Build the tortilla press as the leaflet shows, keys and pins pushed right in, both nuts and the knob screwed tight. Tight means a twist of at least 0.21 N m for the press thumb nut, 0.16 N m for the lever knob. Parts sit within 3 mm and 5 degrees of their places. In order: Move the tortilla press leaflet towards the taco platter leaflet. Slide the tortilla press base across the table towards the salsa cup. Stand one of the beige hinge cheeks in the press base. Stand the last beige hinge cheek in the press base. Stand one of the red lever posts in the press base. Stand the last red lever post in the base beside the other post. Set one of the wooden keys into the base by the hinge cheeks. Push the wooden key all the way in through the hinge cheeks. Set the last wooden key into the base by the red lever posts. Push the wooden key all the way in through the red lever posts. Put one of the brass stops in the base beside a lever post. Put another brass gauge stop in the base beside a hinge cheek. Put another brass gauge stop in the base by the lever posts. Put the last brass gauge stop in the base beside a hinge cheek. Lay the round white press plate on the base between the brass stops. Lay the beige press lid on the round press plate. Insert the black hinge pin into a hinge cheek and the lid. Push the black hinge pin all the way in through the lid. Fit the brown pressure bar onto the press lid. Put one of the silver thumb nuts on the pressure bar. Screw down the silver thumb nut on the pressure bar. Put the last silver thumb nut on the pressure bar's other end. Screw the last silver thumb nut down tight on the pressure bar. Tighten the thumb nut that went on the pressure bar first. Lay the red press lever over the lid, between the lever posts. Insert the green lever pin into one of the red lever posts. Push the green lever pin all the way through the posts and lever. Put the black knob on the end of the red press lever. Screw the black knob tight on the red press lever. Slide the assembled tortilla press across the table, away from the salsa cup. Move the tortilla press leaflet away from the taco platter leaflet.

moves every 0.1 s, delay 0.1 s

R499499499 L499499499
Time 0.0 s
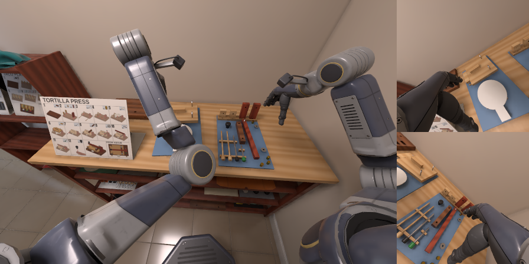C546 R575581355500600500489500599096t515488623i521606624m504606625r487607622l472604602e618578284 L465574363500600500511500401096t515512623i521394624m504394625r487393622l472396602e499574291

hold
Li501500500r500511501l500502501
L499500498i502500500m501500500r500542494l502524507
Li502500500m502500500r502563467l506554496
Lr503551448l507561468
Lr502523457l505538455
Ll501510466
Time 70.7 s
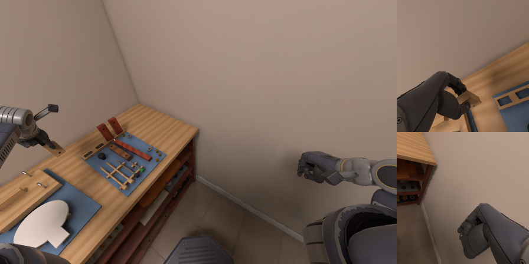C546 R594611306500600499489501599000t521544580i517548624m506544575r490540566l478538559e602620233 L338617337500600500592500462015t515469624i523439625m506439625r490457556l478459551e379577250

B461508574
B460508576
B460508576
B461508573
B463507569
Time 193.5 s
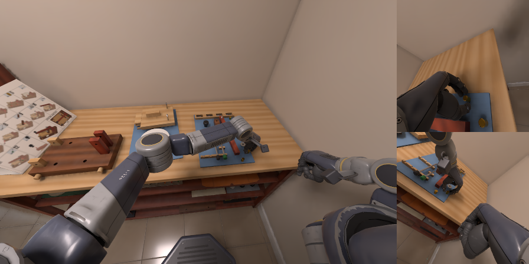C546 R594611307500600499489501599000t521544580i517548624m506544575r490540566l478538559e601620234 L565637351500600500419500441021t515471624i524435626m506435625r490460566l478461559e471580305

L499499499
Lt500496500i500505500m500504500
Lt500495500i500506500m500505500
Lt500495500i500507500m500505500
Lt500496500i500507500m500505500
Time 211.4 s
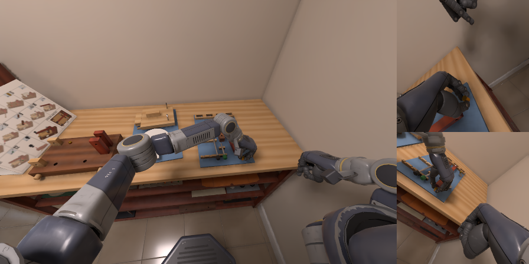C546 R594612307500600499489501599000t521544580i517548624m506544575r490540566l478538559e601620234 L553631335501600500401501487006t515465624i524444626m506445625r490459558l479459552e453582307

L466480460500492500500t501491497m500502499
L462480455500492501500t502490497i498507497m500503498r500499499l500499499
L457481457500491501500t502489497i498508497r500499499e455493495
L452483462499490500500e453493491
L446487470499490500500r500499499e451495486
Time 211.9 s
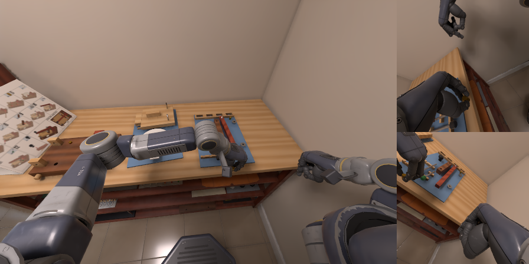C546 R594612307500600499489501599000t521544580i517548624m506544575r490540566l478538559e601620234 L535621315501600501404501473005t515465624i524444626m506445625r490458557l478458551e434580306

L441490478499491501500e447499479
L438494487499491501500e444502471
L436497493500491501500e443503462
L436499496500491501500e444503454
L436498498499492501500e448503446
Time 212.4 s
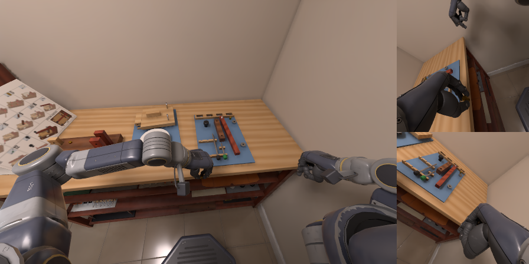C546 R594612307500600499489501599000t521544580i517548624m506544575r490540566l478538559e602620234 L499617306501600501411501454005t515465624i524444626m506445625r490457556l478458551e398581286

L436498498499492500500e453503437
L436499498500491500500e460502431
L436499498500491501500e469502428
L436498498499492501500e478503427
L436498498499492501500e487502430
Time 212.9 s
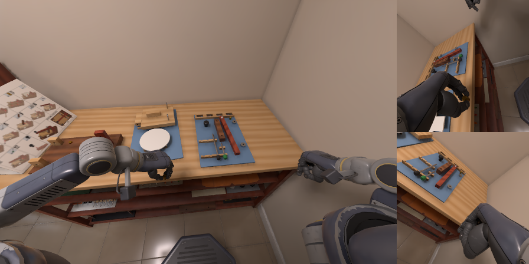C546 R594612307500600499489501599000t521544580i517548624m506544575r490540566l478538559e602620234 L468617305501600501419501442005t515465624i524444626m506445625r490457556l478458551e382582256

L436499498500491501500e495502433
L436499499500491500500e502502441
L436499499500491500500e506502449
L437498498499491501500e507501460
L437498498499491501500e507499469
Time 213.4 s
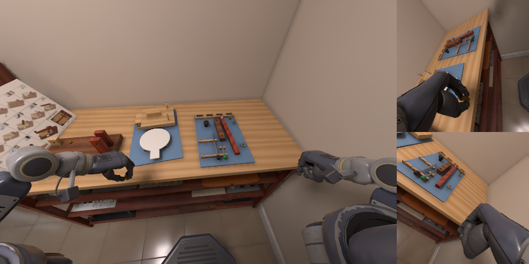C546 R594611307500600499489501599000t521544580i517548624m506544575r490540566l478538559e602620235 L433616303501600501430501429005t515465624i524444626m506445625r490457556l478458551e381584221

L437501502500491500500i498509496m500502499e506500479
L438503508500491500500t501491497i498508497e503500491
L441506516500491501500t501490497i498509497e498498505
L444510524500491501500t502489496e495499515
L449513532500490501500e493500525
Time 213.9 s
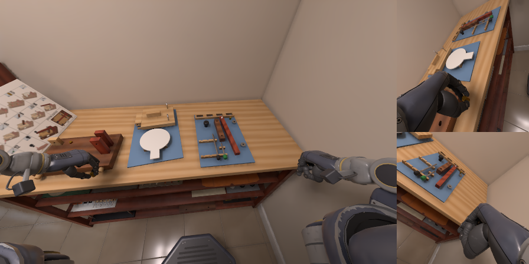C546 R594611307500600499489501599000t521544580i517548624m506544575r490540566l478538559e602620235 L396619309501600500445501417005t515465624i524444626m506445625r490457556l478458551e382584214

L454515537500491501500e493500532
L458516539500491501500e494500535
L462515537500492501500e495498536
L471511529501494501500
L482507520501496501500
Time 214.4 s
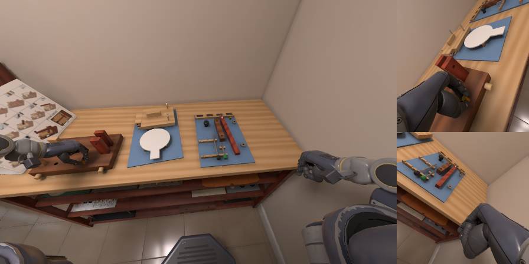C546 R594611307500600499489501599000t521544580i517548624m506544575r490540566l478538559e602620234 L373627327501600500458500409005t515465624i524444626m506445625r490457556l478458551e379584231

L492503510
L498500502500499501500
hold
hold
hold
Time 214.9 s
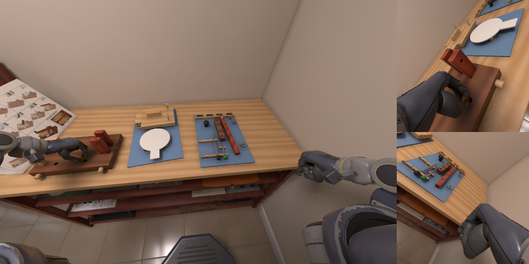C546 R594611307500600499489501599000t521544580i517548624m506544575r490540566l478538559e602620234 L371628330500600500460500408005t515465624i524444626m506445625r490457556l478458551e379584234

hold
L502499500
Li498510496
hold
hold
L501503498501500500500
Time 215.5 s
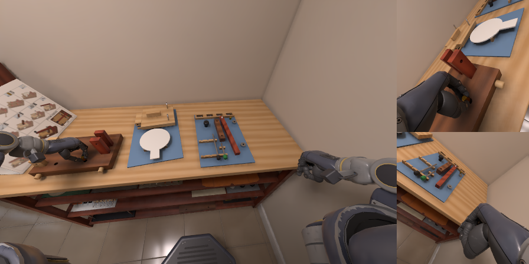C546 R594611307500600499489501599000t521544580i517548624m506544575r490540566l478538559e602620234 L371628330500600500460500409005t515465624i524444626m506445625r490457556l478458551e379584234

L501506497
L500507497
L500506499
L500503499500499500500
L501501499
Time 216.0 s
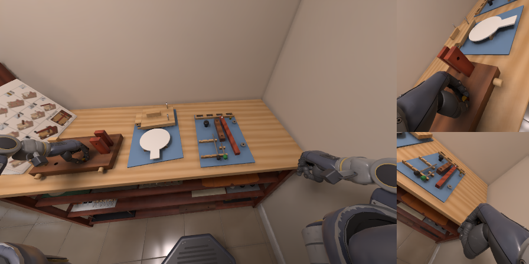C546 R594611307500600499489501599000t521544580i517548624m506544575r490540566l478538559e602620235 L371631330500600501460501408005t514465624i524445626m506445625r490457556l478458551e380586234

hold
hold
Lt501494499i499505499m500501500
Lt501500500i500500501m500501500
Lt500501500i500498500m500498500
Lt500502500i500496500m500497500
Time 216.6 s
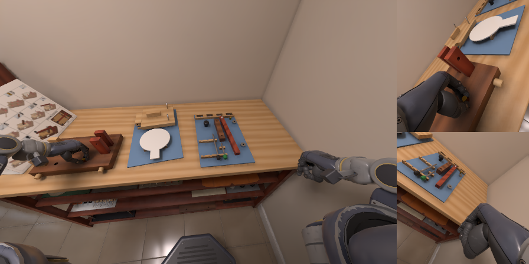C546 R594611307500600499489501599000t521544580i517548624m506544575r490540566l478538559e602620235 L371631330500600501461501408007t514467624i524445626m506445625r490457556l478458551e380586234

Lt500503500i500495500m500495500
Li500496500m500497500
L500501499t500503500
Li500497500
Lt500503500i500497500
hold
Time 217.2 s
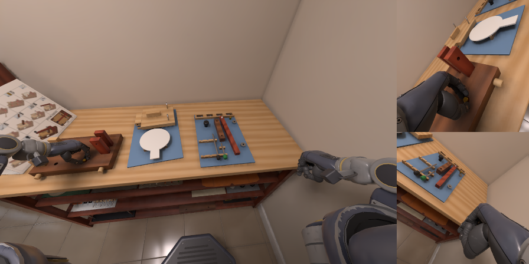C546 R594611307500600499489501599000t521544580i517548624m506544575r490540566l478538559e602620235 L371631330500600501461501408013t514469624i523440625m506440625r490457556l478458551e380586234

Lt501503500
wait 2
L500490499t500505500i501493500m500496500r500500503l501502502
L501477499t500506500i501492500m500495500r500501504l500501503e496487500
L501464499t500501500i500496500r500502507l500502506e494479500
L501457499t500497500i500501500e494477502
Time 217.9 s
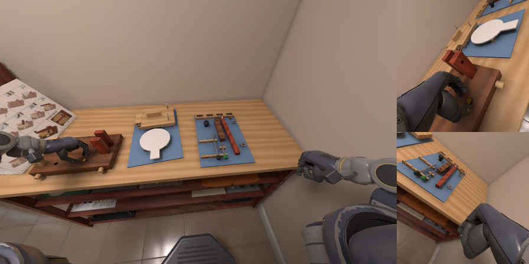C546 R594611307500600499489501599000t521544580i517548624m506544575r490540566l478538559e602620234 L371625330500600501461501408025t515475624i524433625m506436625r490458559l478460554e379584233

L501452499t500496501r500500503l500500503e495477503
L501452499i500502500r500500502l501500502e496476504
L501461499r500500502e497480505
L500473499e498485504
L500486499r500501501l500500501
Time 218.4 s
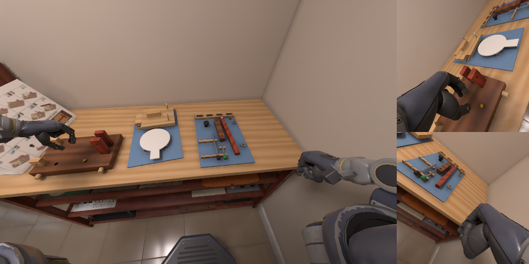C546 R594611307500600499489501599000t521544580i517548624m506544575r490540566l478538559e602620234 L371601330500600501460500408021t515471625i524435625m506435625r490459565l479461559e376570235

Lr500501501
hold
hold
B500500498
B500500493
B501501484
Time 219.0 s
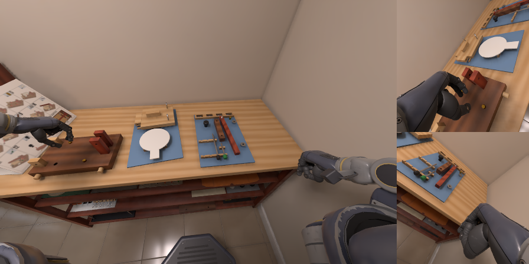C546 R594611307500600499489501599000t521544580i517548624m506544575r490540566l478538559e602620235 L371600330500600501461501408021t515471625i524435625m506435625r490460566l479461559e376569235

B501501476
B502502468
B502502461
B502502453
B502503446
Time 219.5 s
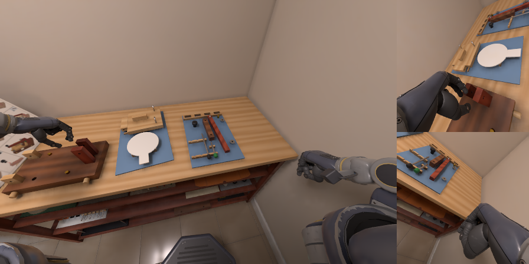C546 R594611307500600499489501599000t521544580i517548624m506544575r490540566l478538559e602620234 L371600330500600500460501408021t515471625i524435625m506435625r490460566l479461559e377569235

B503503440
B504503436
B504503431
B504504426
B504504423
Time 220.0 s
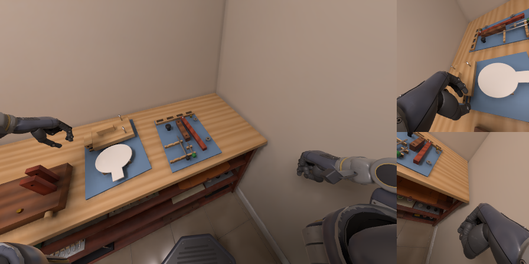C546 R594611307500600499489501599000t521544580i517548624m506544575r490540566l478538559e602620237 L371600330500600500460500408021t515471625i524435625m506435625r490460566l479461559e376569231

B504504421
B504504419
B504504418
B504504419
B504503420
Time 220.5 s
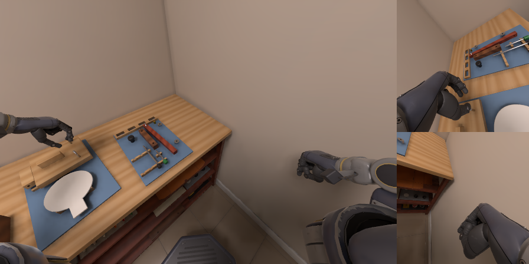C546 R594611307500600499489501599000t521544580i517548624m506544575r490540566l478538559e602620234 L371600330500600500460500408021t515471625i524435625m506435625r490460566l479461559e376569235

B504503421
B504504424
B504504428
B503503432
B503503437
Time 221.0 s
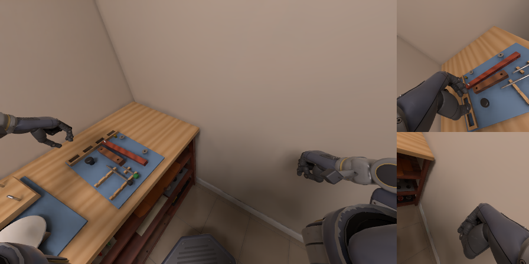C546 R594611307500600499489501599000t521544580i517548624m506544575r490540566l478538559e602620237 L371600330500600500460500408021t515471625i524435625m506435625r490460566l479461559e376569232

B503503442
B503503449
B502502456
B502502463
B501501470
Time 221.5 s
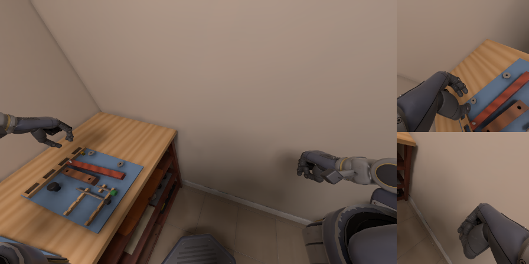C546 R594611307500600499489501599000t521544580i517548624m506544575r490540566l478538559e602620234 L371600330500600500460500408021t515471625i524435625m506435625r490460566l479461559e376569235

B501501478
B501501487
B500501495
hold
hold
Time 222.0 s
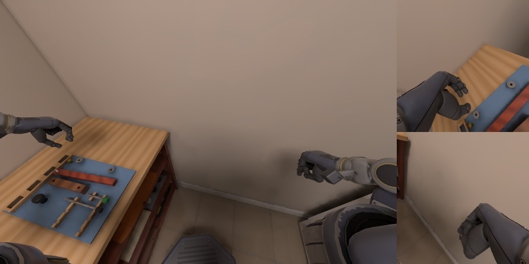C546 R594611307500600499489501599000t521544580i517548624m506544575r490540566l478538559e602620234 L371600330500600500460500408021t515471625i524435625m506435625r490460566l479461559e376569235

hold
hold
hold
L492509501500501500500
L482521502500502500500
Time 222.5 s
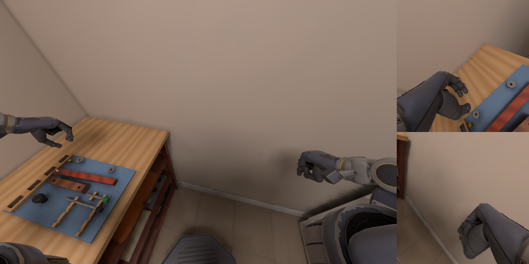C546 R594611307500600499489501599000t521544580i517548624m506544575r490540566l478538559e602620235 L370601330500600501460500408021t515471625i524435625m506435625r490460566l479461559e376570236

L472534504500503500500
L466543505500504500500
L466547505500504500500e505513522
L470544505500504501500
L477534503500503501500
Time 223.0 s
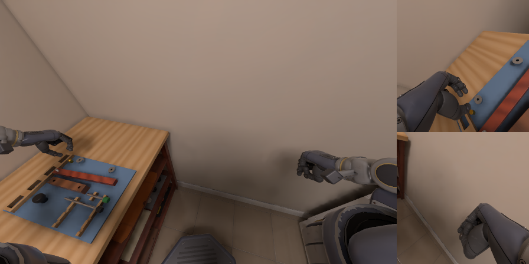C546 R594611307500600499489501599000t521544580i517548624m506544575r490540566l478538559e602620234 L354622332501600500454500411021t515471625i524435625m506435625r490460566l479461559e378577244

L486523502500502501500
L493511500
hold
hold
hold
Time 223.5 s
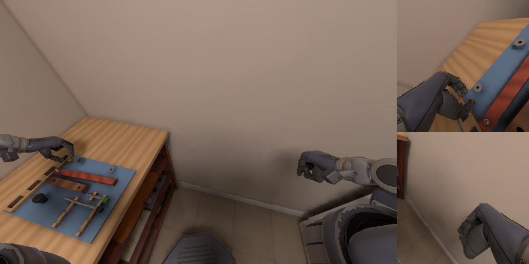C546 R594611307500600499489501599000t521544580i517548624m506544575r490540566l478538559e602620234 L349630333500600500452500412021t515471625i524435625m506435625r490460566l479461559e380579252

L500506497
L499514496
L499516496
L500513498
L501508499
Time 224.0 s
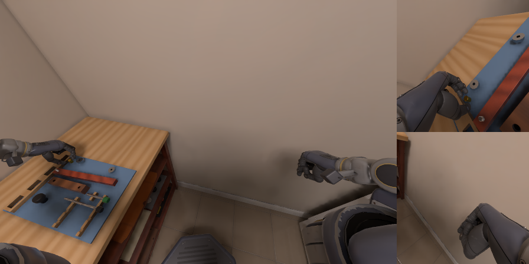C546 R594611307500600499489501599000t521544580i517548624m506544575r490540566l478538559e602620234 L348637332500600500452500412021t515471625i524435625m506435625r490460566l479461559e381582252

hold
hold
Lt500495500i500504500m500503500
Lt500494500m500504500
Lt500494500i500505500m500504500
Lt500495500i500505500m500504500
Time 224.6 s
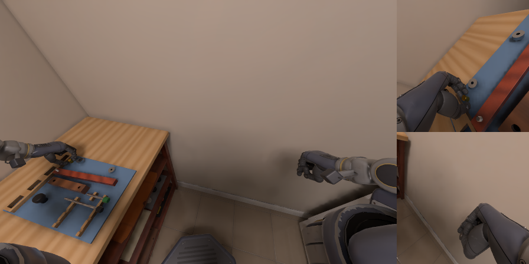C546 R594611307500600499489501599000t521544580i517548624m506544575r490540566l478538559e602620234 L348638332500600500452500412013t515467625i524439625m506438625r490460566l479461559e381583252

Lt500495500i500505500m500504500
Lt500495500i500503500m500504500
Lt500498499i499501500m501500500
Lt501494498i499503499m500501499
Lt501490496i499505498m500504498r500500498l500500498
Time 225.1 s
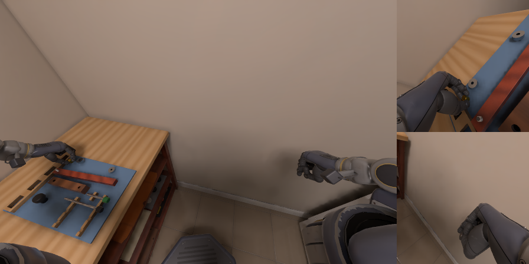C546 R594611307500600499489501599000t521544580i517548624m506544575r490540566l478538559e602620234 L348638332500600500452500412008t515464625i524442626m506441626r490460566l479461559e381583252

Lt501487495i499507497m499506497r500500497
Lt501488496l501500497
Lr500500497
Lm500505498r500500497l501499498
Lr500500497l500500498
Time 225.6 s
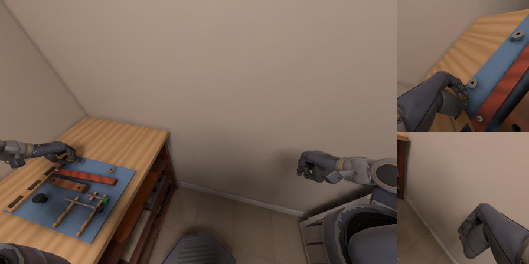C546 R594611307500600499489501599000t521544580i517548624m506544575r490540566l478538559e602620234 L348638332500600500452500412005t515462624i524443625m506442625r490460562l479461556e381583252

hold
L500497500t501493498i499505499m500504499r500500497l500500498
L500487499l500499498
L501476499r500499498l500499498
L501465499l500499498e495483496
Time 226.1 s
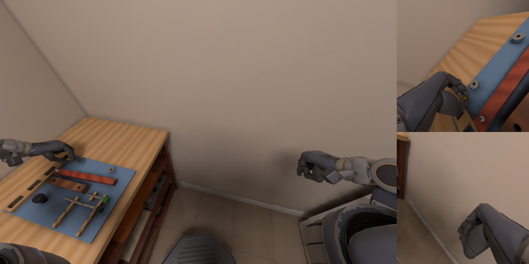C546 R594611307500600499489501599000t521544580i517548624m506544575r490540566l478538559e602620234 L348633332500600500452500412005t515463624i524443626m506442625r491460558l479459553e380581251

L501457499e494477497
L501451499r499499499l500499499e495475499
L501450499e497475501
L501459499
L501471499r500498499
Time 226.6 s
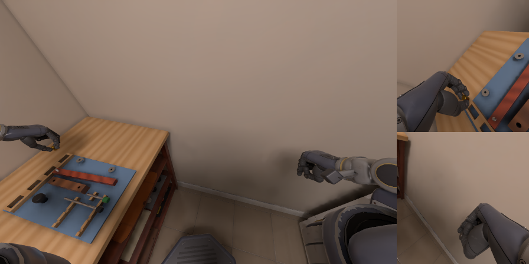C546 R594611307500600499489501599000t521544580i517548624m506544575r490540566l478538559e602620234 L348608332500600500452500412005t515463624i524443626m506442625r490459557l478458551e378568250

L501485499
hold
hold
hold
B498501504
B494503511
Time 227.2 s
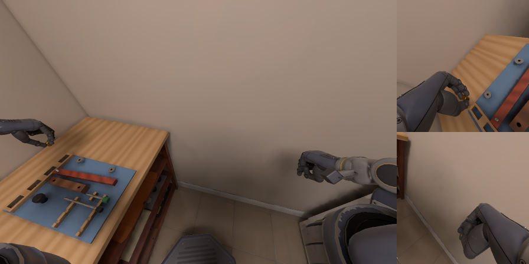C546 R594611307500600499489501599000t521544580i517548624m506544575r490540566l478538559e602620234 L348605332500600500452500412005t515463624i524443626m506442625r490457556l478458551e378566251

B490504520
B486506528
B482507536
B478509543
B475510550
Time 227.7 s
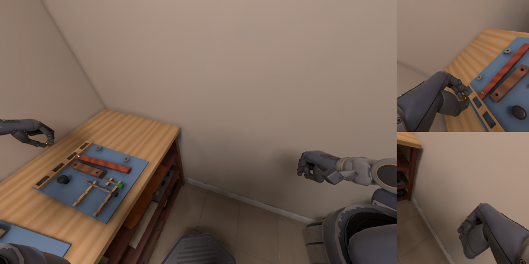C546 R594611307500600499489501599000t521544580i517548624m506544575r490540566l478538559e603620233 L348605331500600500452500412005t515463624i524443626m506442625r490457556l478458551e379566253

B472511557
B469511563
B466512567
L501498498501500500500 B464513571
B462514575
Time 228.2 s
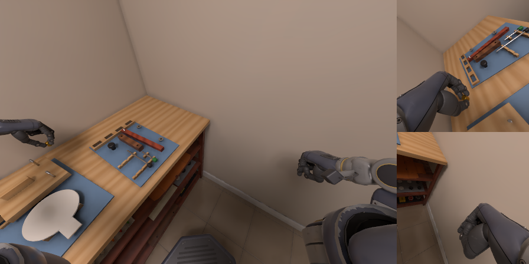C546 R594611307500600499489501599000t521544580i517548624m506544575r490540566l478538559e602620234 L348605332500600500452500412005t515463624i524443626m506442625r490457556l478458551e378567250

L501499499 B461514579
Lt502492498i498505498m500504498 B460515581
B459515582
B459515581
B459514581
